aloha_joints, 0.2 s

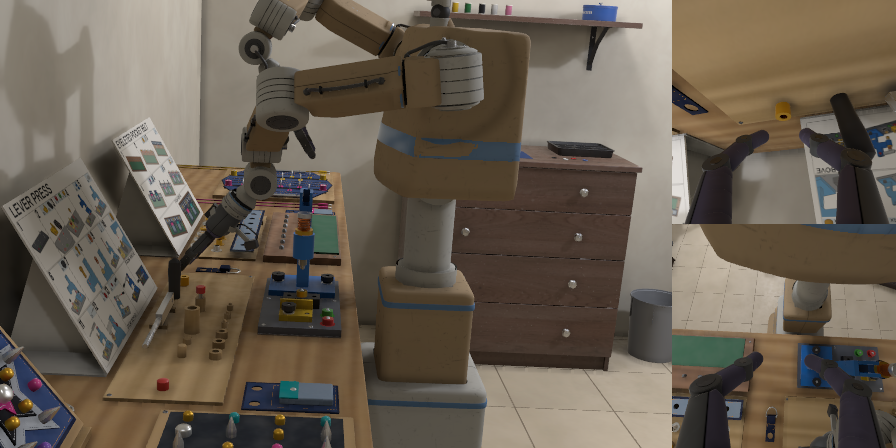R joints 119 2 -111 93 -70 58 90, 256 -82 280, -51 -2 -86, -1 100 -1, 47, tips 0 -33 146, 0 32 146. L joints 82 -8 -122 75 -47 -37 71, 496 17 52, 62 -9 -78, 18 98 2, 34, tips 0 26 146, 0 -25 147. Torso joints 600. Base. Camera 251 1678 562, -3 -97 -24, -100 2 5
[1.436, -0.137, -2.138, 1.303, -0.819, -0.654, 1.232, 0.27, 0.000, 0.026, 0.146, 0.000, -0.025, 0.147, 2.073, 0.027, -1.934, 1.615, -1.219, 1.014, 1.564, 0.38, 0.000, -0.033, 0.146, 0.000, 0.032, 0.146, 0.600, 0.000, 0.000, 0.000]

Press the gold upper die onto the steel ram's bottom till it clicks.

[1.389, -0.121, -2.119, 1.281, -0.780, -0.698, 1.191, 0.27, 0.000, 0.025, 0.146, 0.000, -0.025, 0.147, 2.074, 0.027, -1.935, 1.613, -1.220, 1.016, 1.562, 0.38, 0.000, -0.033, 0.146, 0.000, 0.031, 0.147, 0.599, 0.000, 0.000, 0.000]
